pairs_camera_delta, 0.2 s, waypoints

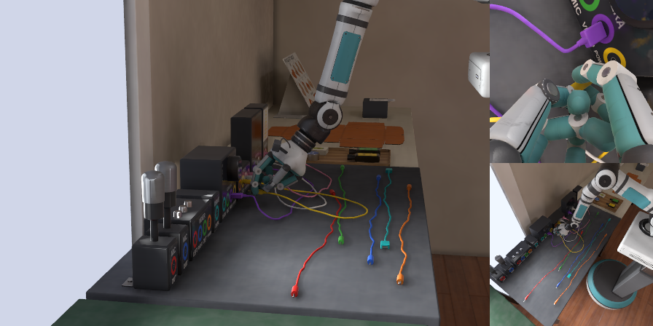R 42 75 1899, -62 78 6, -6 -13 99, 16, tips 0 13 126, 16 -7 146, 9 14 146, 14 -10 105, 22 8 82. Base. Camera 519, 0 -98 -21

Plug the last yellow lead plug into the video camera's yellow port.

position x=-8 y=+1 z=+1 rotation rx=+0.0 ry=+0.0 rz=+0.0 grip=+9 thumb thumb_x=+0 thumb_y=+15 thumb_z=-23 index index_x=-9 index_y=+16 index_z=-8 middle middle_x=+2 middle_y=-18 middle_z=-8 ring ring_x=-3 ring_y=-7 ring_z=-11 little little_x=-2 little_y=-1 little_z=+12
